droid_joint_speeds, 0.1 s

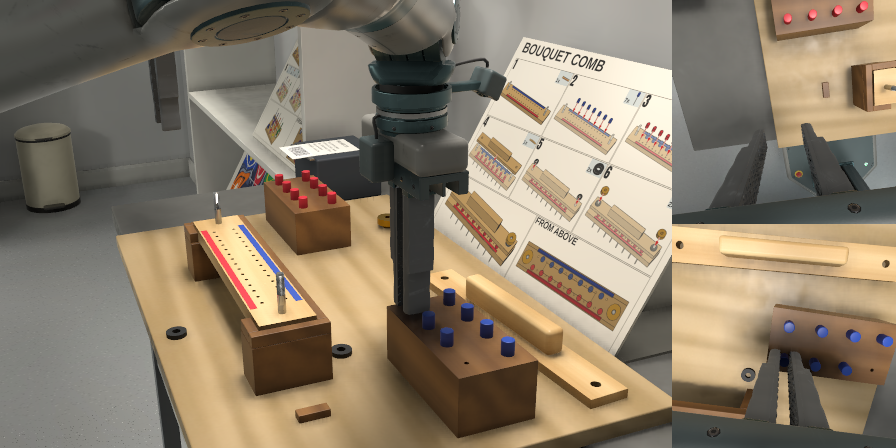R joints 118 43 -122 104 -73 74 -125, 596 -265 93, 0 0 -100, -2 -100 0, 11. L joints 132 43 -118 126 -64 76 -109, 461 204 184, 0 0 -100, -2 -100 0, 42. Torso joints 623. Camera 273 -921 441, 33 88 -35, 93 -37 -3

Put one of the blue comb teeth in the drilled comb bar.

[0.10, 0.01, 0.05, -0.02, 0.09, 0.11, -0.03, 1.00, 0.00, 0.00, 0.00, 0.00, 0.00, 0.00, 0.00, 0.68, 0.000]
